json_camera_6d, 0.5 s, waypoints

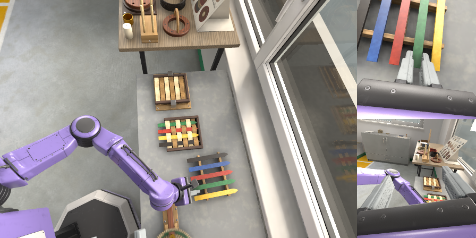R -120 229 348, -17 -89 42, 96 -25 -15, 94. L 70 288 774, 60 18 78, 18 92 -35, 17. Camera 851, 7 -37 -93
{"right": {"position": [-0.120, 0.229, 0.348], "rotation": [-0.239, -0.372, -0.897, 0.956, -0.249, -0.152], "gripper": 0.094}, "left": {"position": [0.070, 0.288, 0.774], "rotation": [0.778, -0.350, -0.522, 0.176, 0.919, -0.354], "gripper": 0.017}}

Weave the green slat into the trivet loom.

{"right": {"position": [-0.120, 0.229, 0.348], "rotation": [-0.240, -0.372, -0.897, 0.956, -0.250, -0.152], "gripper": 0.094}, "left": {"position": [0.073, 0.273, 0.736], "rotation": [0.776, -0.350, -0.524, 0.176, 0.919, -0.354], "gripper": 0.000}}
